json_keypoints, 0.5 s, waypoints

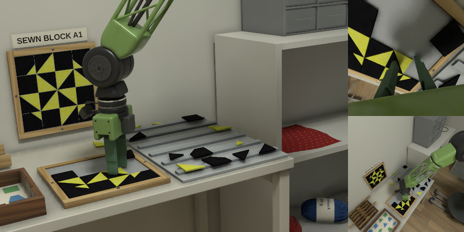R 918 178 16, 0 0 -100, 20 -98 0, 40. Base. Camera 240 1071 442, 49 -83 -27, -87 -49 -5
{"arm": {"points": [917.8, 178.0, 135.9, 912.5, 207.2, 15.9, 924.2, 148.8, 15.9]}, "base": [0.0, 0.0, 0.000]}

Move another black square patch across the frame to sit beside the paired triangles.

{"arm": {"points": [922.4, 170.5, 157.3, 912.3, 206.6, 37.0, 931.9, 132.3, 37.6]}, "base": [0.1, 0.0, 0.000]}
